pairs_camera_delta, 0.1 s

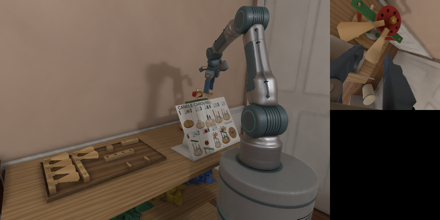R 308 -149 1326, 5 77 63, 57 -54 61, 52. Base. Camera 507, 0 -97 -25

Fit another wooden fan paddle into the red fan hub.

position x=-26 y=-28 z=-23 rotation rx=-0.1 ry=-3.4 rz=-0.8
